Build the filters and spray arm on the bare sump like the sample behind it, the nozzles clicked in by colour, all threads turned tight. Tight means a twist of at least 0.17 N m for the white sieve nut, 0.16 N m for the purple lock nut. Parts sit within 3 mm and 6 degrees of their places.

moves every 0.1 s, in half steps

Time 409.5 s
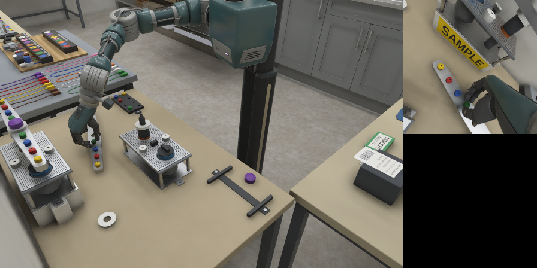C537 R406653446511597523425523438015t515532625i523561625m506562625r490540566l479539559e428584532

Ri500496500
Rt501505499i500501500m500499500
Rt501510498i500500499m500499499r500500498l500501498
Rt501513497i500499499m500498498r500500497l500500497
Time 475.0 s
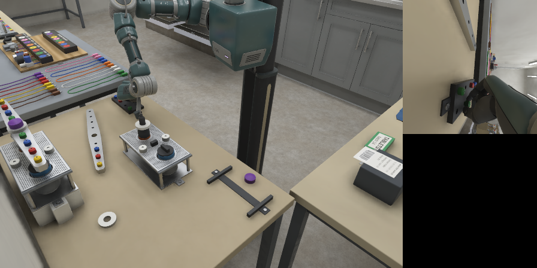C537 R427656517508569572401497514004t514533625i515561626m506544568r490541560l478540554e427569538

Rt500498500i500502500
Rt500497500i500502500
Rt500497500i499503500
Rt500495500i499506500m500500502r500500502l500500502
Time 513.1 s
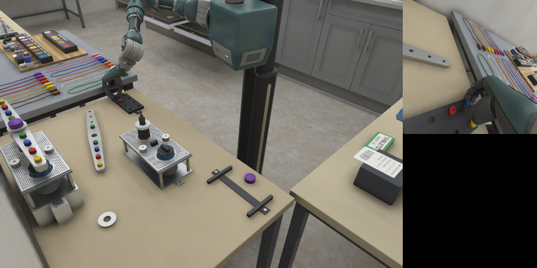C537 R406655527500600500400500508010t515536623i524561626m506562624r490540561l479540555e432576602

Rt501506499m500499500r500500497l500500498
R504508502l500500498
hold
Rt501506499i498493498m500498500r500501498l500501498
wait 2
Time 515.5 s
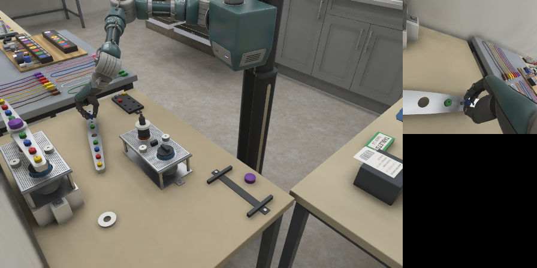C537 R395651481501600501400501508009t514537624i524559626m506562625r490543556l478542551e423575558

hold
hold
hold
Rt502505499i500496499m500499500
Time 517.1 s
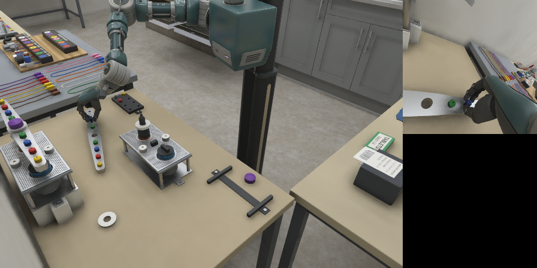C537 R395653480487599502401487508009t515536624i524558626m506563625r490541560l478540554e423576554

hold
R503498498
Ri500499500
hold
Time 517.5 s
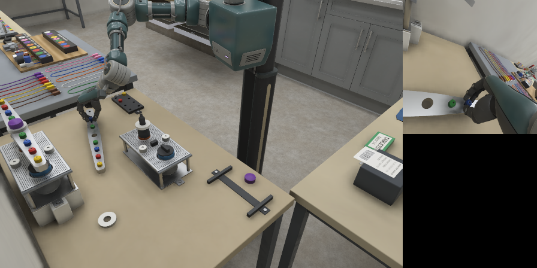C537 R395653480487599502401487508009t515537624i524559626m506563625r490541560l478540554e423576554

hold
R503496500
R503494500499500498500
R502494499494500492500
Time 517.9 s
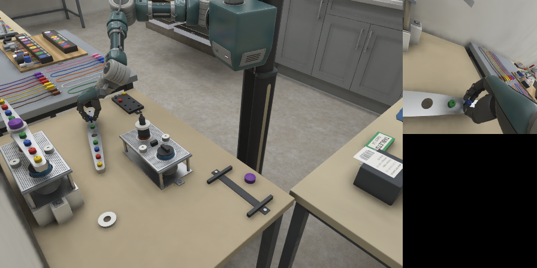C537 R395652480488599502401488508009t515537624i524559626m506563625r490541560l478540554e423576554

R499498498490500485500e499496521
R500502500492500486500
R502502499
hold
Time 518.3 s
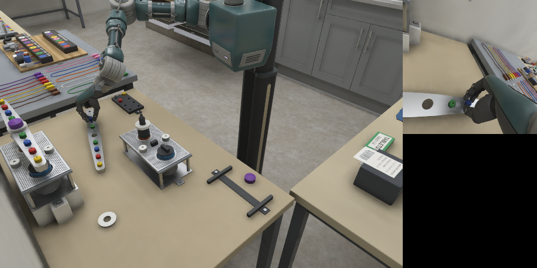C537 R395652480496600497400496509009t515537624i524559626m506563625r490541560l478540554e423576557

hold
R503500500
Rt501504499m500498500
hold
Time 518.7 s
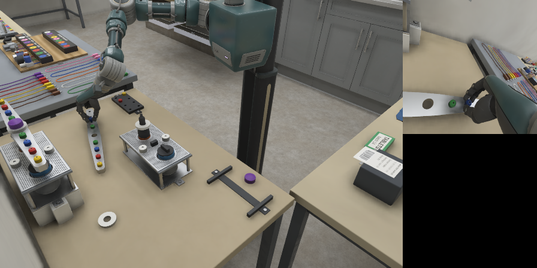C537 R395653480496600497400496509009t515537624i524559626m506563625r490541560l478540554e423576557

Ri499498499
R502496499t500504499m500497499
R502494499
R503494500500500503500
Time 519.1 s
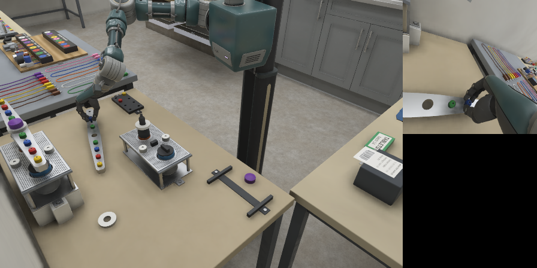C537 R395652480495600497400496509008t515537624i524559626m506562625r490541560l478540554e423576557

R504498502497500505500m500498499
R504502502497500505500
R503504500
hold
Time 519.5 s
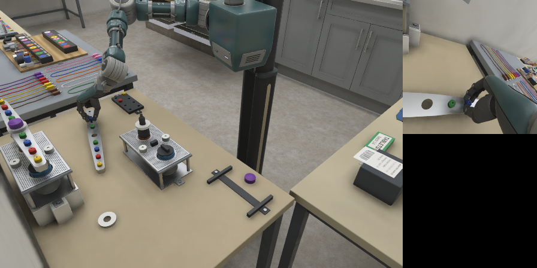C537 R395653480493600495401493509008t515537624i524558626m506562625r490541560l478540554e423576558

hold
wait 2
R502494499
R503494498504500499500
R502498496506500498500
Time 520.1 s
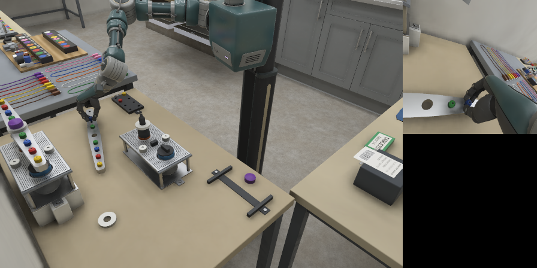C537 R395652480493600495401493509008t515537624i524558626m506562625r490541560l478540554e423576558

R502502496505500496500
R502504499
hold
R503500500
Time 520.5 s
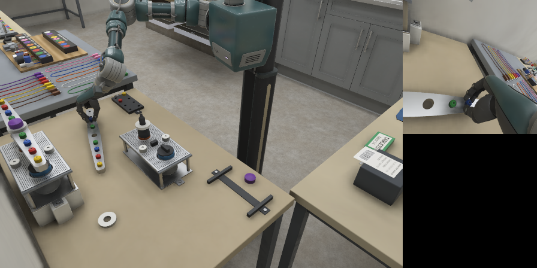C537 R395653479495600498401495509008t515537624i524558626m506562625r490541560l478540554e423576556

hold
hold
R503498500496500501500
R502498503492500499500
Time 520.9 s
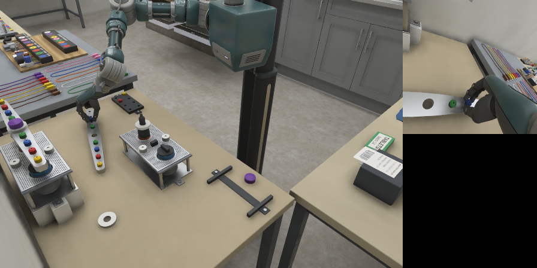C537 R395653479495600497401495509008t515537624i524558626m506562625r490541560l478540554e423576557

R502500503492500499500m500497499r500501499l501500499
hold
hold
hold
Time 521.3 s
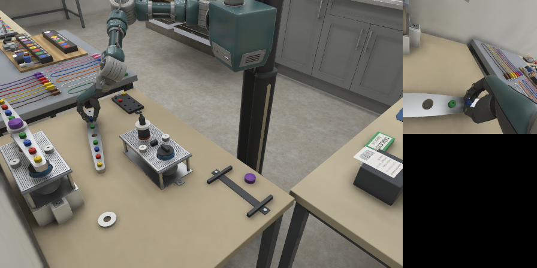C537 R395653480495600493400496509008t515537624i524558626m506562625r490542559l479540554e423577559

R503498498506500501500
R503498498508500501500
hold
hold
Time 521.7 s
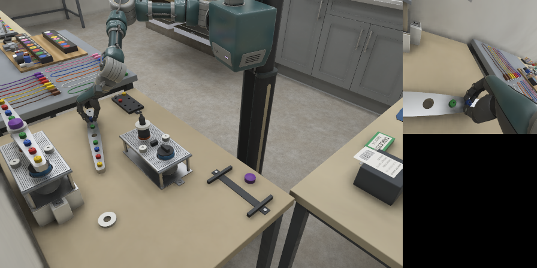C537 R395653479495600497400495509008t515537624i524558626m506562625r490542559l479540554e423576557

hold
hold
hold
Rt500502499i500499500m500498499
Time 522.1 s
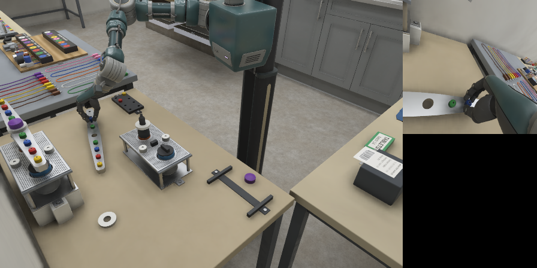C537 R395653480495600497400495509008t515537624i524558625m506562625r490542559l479540554e423576557

R502498499t501500500i500501500m500499500
Rt500499500m500501500
Rt500499500i500502500m500502500
Rt500498500i500502500m500503500
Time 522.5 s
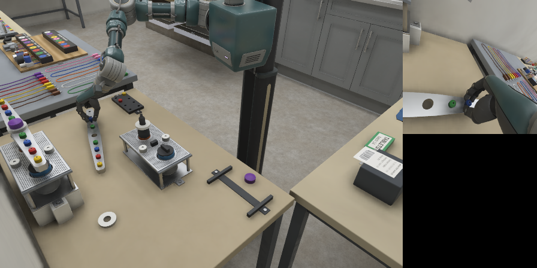C537 R395653480495600497400495509011t515535624i524560626m506564625r490542559l479540554e423576557

Rt500497500i500503500m500503500
Rt500496500i500503500r500500501l500500501
Ri500503500m500501500r500499503
Rt500497500m500498500r500498503l500500503
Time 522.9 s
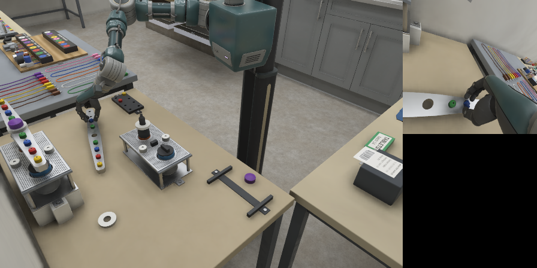C537 R395652480495600497400495509018t515532624i524563626m506566625r490542560l479540554e423576557

Rr500498503l500500503
R502496499r500499503
R502492499l500500502
R500490503503500498500r500500502
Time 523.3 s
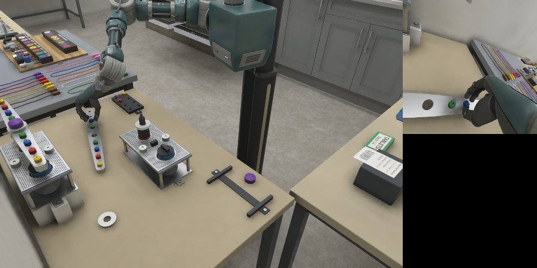C537 R395652479495600497400495509019t515530624i524564626m506564625r490540564l478540558e423576557

R497490505505500491500r500500502
R494492505507500489500l500499501
Rl501499501
hold
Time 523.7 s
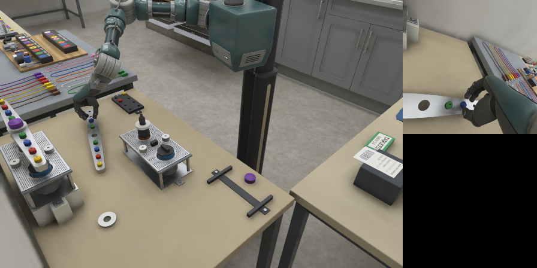C537 R394651481500600501400500509019t515530624i524564626m506564625r490540566l479539559e423575557

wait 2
Rt500495501i499506501m500497498
Rt500483503i498520503m499485486
Rt500469502i497533501m499480468
Rt501464498i494534497m500486460
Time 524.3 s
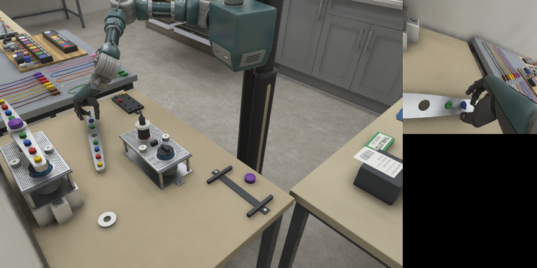C537 R394651481500600501400500509037t514515627i522583629m505549610r490540566l479539559e423575557

Rt501473496i494522495m501494465
Ri495510497m501500482
Rm501499492
Rm500500497
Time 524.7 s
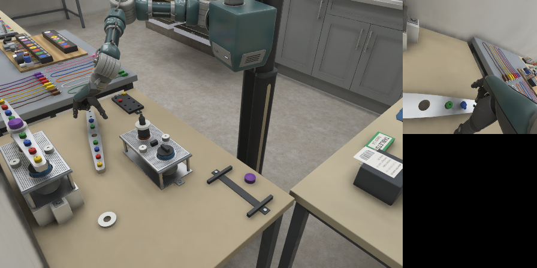C537 R394651481500600501400500509071t515488623i516604624m506544576r490540566l479539559e423575557

hold
hold
hold
R504486499506506498500t499509501i499491501
R503474498513510497500t499515501i499485501e504482469
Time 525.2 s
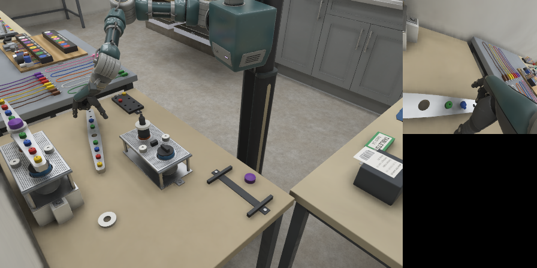C537 R394650481501600502401501510069t515489623i515603624m506544574r490540566l479539559e423575557

R501470494523516497500t500516501i500484501e508480445
R499476493530520496500t500513500i500487500e511490430
R501478492533522494500t500513500i500487500e515496426
R500478490532522492500t500514500i500487500e519500421
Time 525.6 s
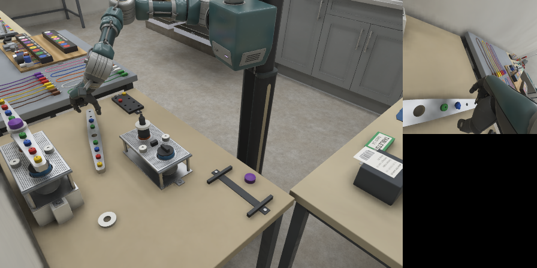C537 R394645480506598520403501523041t515508624i515584625m506544574r490540566l479539559e425572544

R500490490532522492500t500513500i500488500
R498502488533522489500t500510500i500488500
R498514488533522489500t500509500i500493500
R498520491530522489500t500508500i500495500
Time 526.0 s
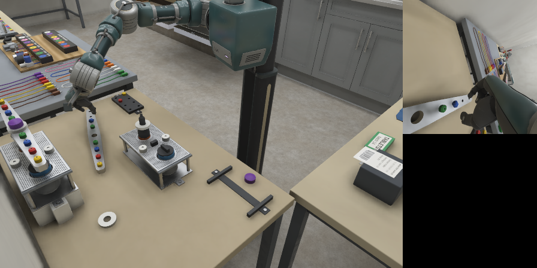C537 R394644479518590540408501539020t515522624i515570625m506544574r490540566l479539559e431576527

R501524494525518490500t501503500i500497500
R500524497519514492500i500499500e539558440
R501516502512508496500t501506499i501492499m500500499r500501499e526544462
Rt500501500i500499500m500500501r500501500
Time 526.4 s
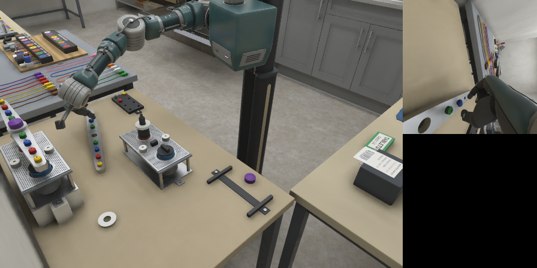C537 R394649478529582550413501549014t515526624i516567625m506544574r490540566l479539559e438586515

Rt500507498i500493498m500500499r500500499
R503498500t499499500i499502500m500500501r500500501
R503502500
R504512502500500503500
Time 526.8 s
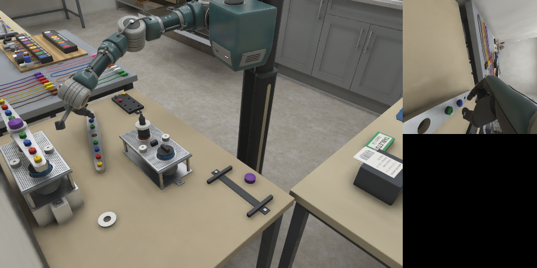C537 R394649479528581551413500549010t515529624i515565625m506544574r491540566l479539559e438587514

R505524506501500504500t500498501e500528503
R505526506502500503500e503534498
R504522502e509528495
R504510499e507514492
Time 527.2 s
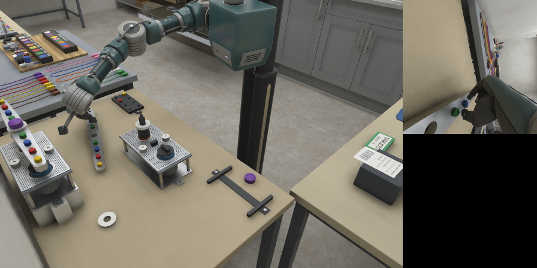C537 R394654479527581551413498549012t515527625i515566625m506544575r491540566l479539559e438591515

Re503508495
hold
hold
hold
hold
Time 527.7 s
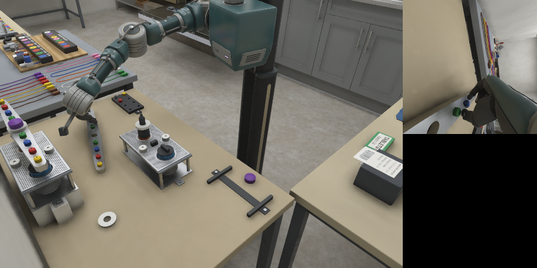C537 R394654479527581551413498549012t515527625i515566625m506544575r491540566l479539559e438592515

R503500500
hold
R503502500
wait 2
Rt501504500i500499501
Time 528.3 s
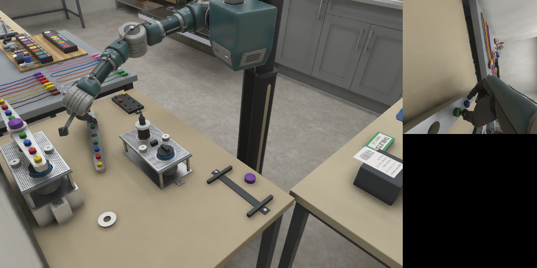C537 R394655479527581551413498549012t514527625i515566625m506544575r491540566l479539559e438592515

Rt501506500i500497501
Rt501506500i500496500
Rt501506500i500493500
Rt501506500i501493500
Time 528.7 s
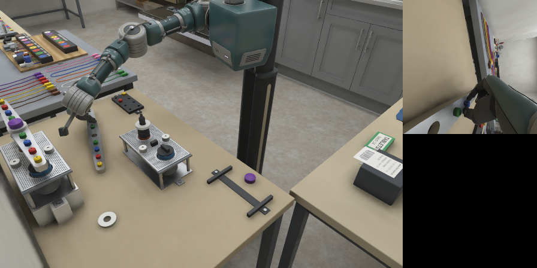C537 R394654479527581551413498549005t514533625i515562626m506544575r491540566l479539559e438592515

Rt501506500i501494500
Rt501503499i501496499
Rt501507497i501492497m500500498r500500498l500500499
Rt502510496i502489496m500500497r500500497l500500497
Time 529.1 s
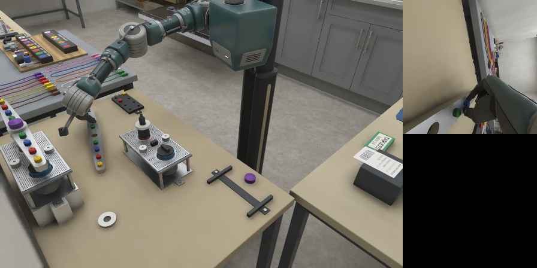C537 R394654479527581551413498549003t514534625i515560626m506544574r491540566l479539559e438592515

hold
R503500500m500500497r500500497
Rm500500497r500500497l500500498
Rm500500497l501501498
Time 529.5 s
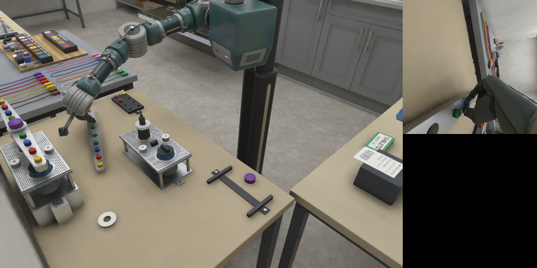C537 R394654479527581551413498549003t515534624i516560626m506544570r491540562l479540556e438592515

R503498500m500500497r499500497l501501498
R504488502m500500497r499500497l500501498e497506502
R504478502498498501500t501509498i501491498m500500497l500500498
R513476510491494505500t501506499i501494499m500500497r500501498l500501498
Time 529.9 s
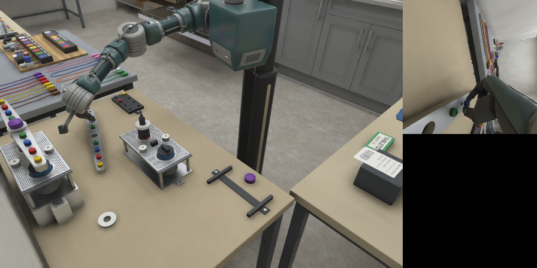C537 R394652479526582551412498548003t515534624i516560626m506544567r490540559l479541553e437592516

R521478517483486511500m500500499l500501500
R531482526476482512500i501494498r500502501l500500501
R535486528473478511500t501507498i501493498m500500501
R539492530470478511500t501508498r500501501
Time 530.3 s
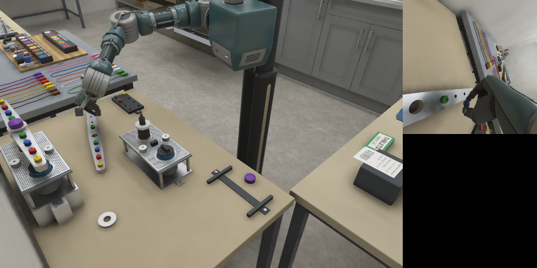C537 R399649484512592538407497536003t515533625i516560626m506544566r490542559l478541554e427587535

R539496530469478509500t501509497i501492497r500500499
R541496532471476508500t501510497i501490497m500500499r500500498l500500499
R541496532469476506500t501511497m500500498r500501498l500501498
R539498530468476505500i501490497m500500497r500501498
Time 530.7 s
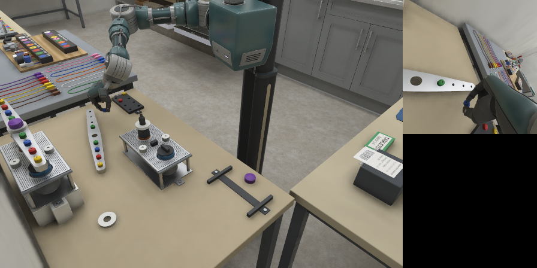C537 R406649490501598518402498520003t515534624i516560626m506544565r490542558l478541552e423586556

R538498531468476505500t501510497
R538500531470476504500m500501498r500501499l500500499e502466586
R538500531468478502500t501509498i502491497
R536498530467478501500i502490497
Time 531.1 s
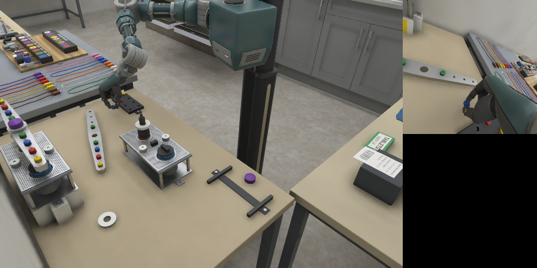C537 R413649496497600495400497504004t515534625i516559626m507545563r490543557l478542551e423582574

R536500533468476498500t500509498i501491497
R535500531468476498500t500506498i500494498m500499502r500499501l501500501
R535502531468478498500i500495498m500499503r500499502l501499502
R535502531468478495500m500499504r500499503l501499503
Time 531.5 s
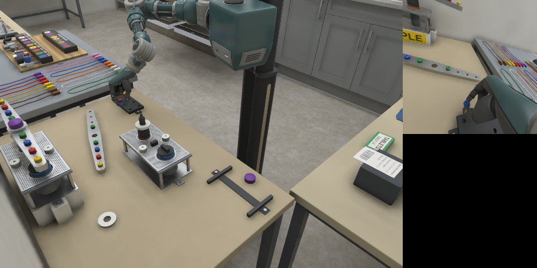C537 R420649502501596472401498487004t514533625i516560626m507544565r490542558l479541552e429585596

R535502531468476495500
R534504529468476495500
R534504529468476492500t501507498i501493498
R532504531468476489500t501508498i501492498
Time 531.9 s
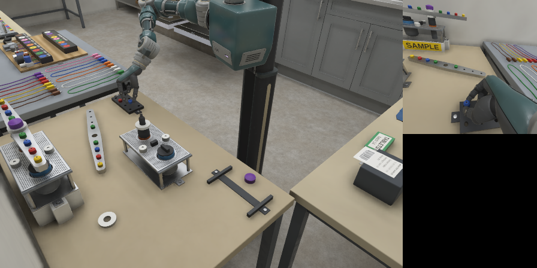C537 R427649507513587452404498471003t514534624i516560626m507544567r490542560l479540554e441588616

R532506531468476489500t501507498i501493498
R527514524471480490500t501508498i501492498
R522522518477484490500t501509498i501491498m500500499r499500499l500500499
R516520510485488494500t501508498i501492498
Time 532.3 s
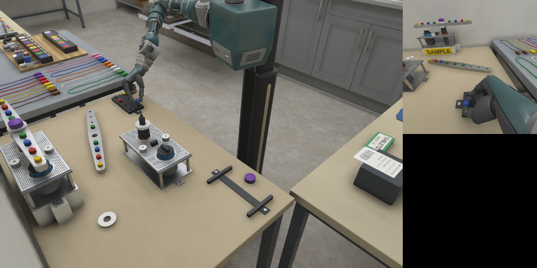C537 R432652512526576440409498458003t514534625i515560626m507544567r490542559l479540554e452588627

Rt501506498i501494498
Rm500500501r500499501l500500501
R502498499499500498500
Rt501506499
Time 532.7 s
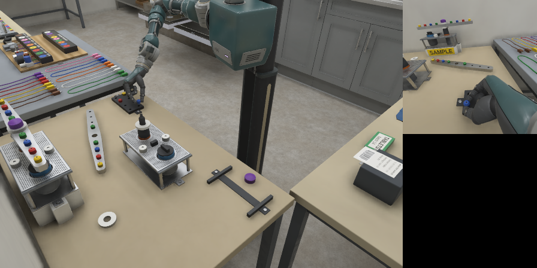C537 R433653512527574439410498457003t514533624i516560626m507544567r490541560l478540554e453588628

R502500499500500500500
R502500499
R502502499
R499504498
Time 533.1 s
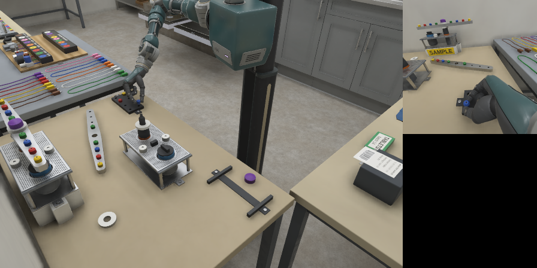C537 R433653512527574439410498457003t514533625i516560626m507544567r490541560l478540554e453588628

R499508498
R500508497
R502508499
R502506499
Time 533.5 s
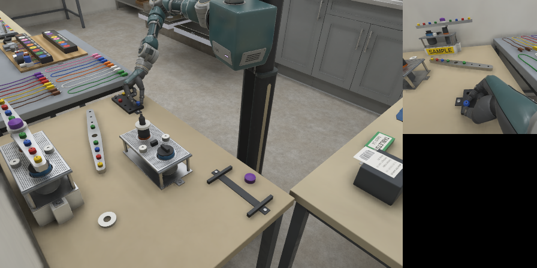C537 R432655512527574439410498457003t514533625i516560626m507544567r490541560l478540554e453589628

R503506500
R504506499
R504506499
hold
